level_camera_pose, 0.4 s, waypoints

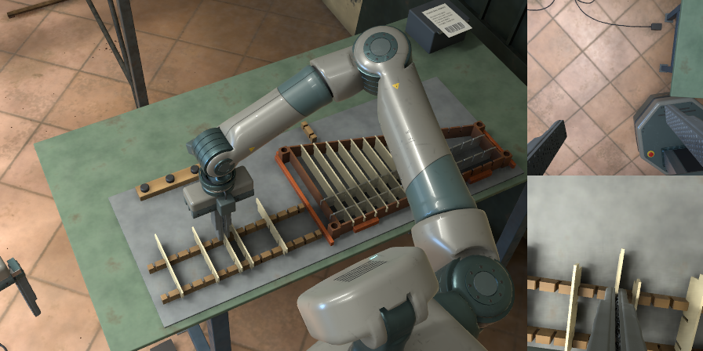R -88 1217 801, 0 100 0, 90 0 44, 2. L -428 1019 483, 0 100 0, 79 0 62, 128. Base. Camera 1257, 0 79 62, 100 0 0
R478804450500600500590500544002 L393755371500600500579500562128 B500500500

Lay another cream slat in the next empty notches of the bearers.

R478797450500600500590500544000
